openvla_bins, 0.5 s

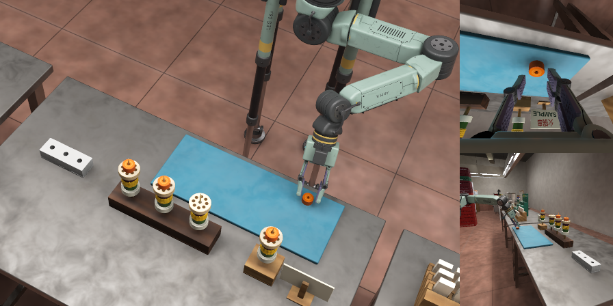R 215 103 1702, -19 90 39, 96 25 -10, 40. Base. Camera 1457, 8 -60 -80

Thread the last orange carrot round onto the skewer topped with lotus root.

127 135 137 128 128 127 86 128 128 128
